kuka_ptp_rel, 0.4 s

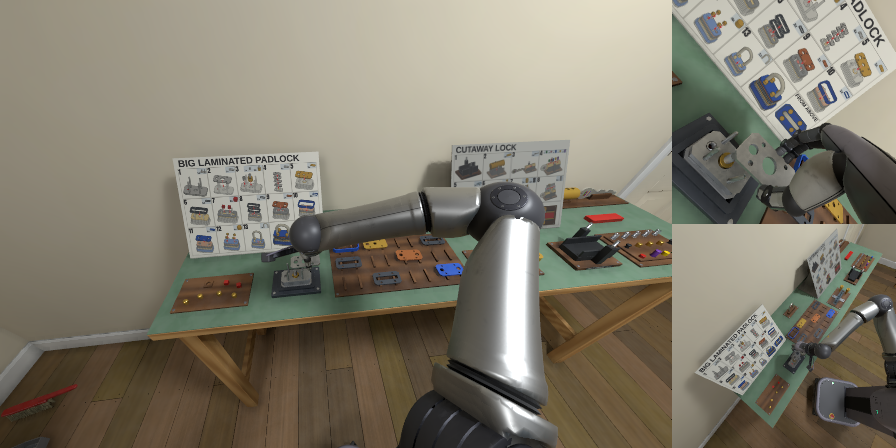R joints 136 53 43 120 -110 -68 92, 499 -198 88, 0 0 -100, 90 -43 0, 35, tips 13 17 104, 20 63 105, 6 64 105, -8 36 47. Torso joints 710. Base. Head -32 40. Camera 123 -47 543, 65 -41 -64, -53 -85 0

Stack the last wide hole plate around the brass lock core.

PTP_REL {A1 -1.02, A2 -2.78, A3 0.55, A4 -1.14, A5 0.62, A6 0.42, A7 1.64}
GRIP(19.7)
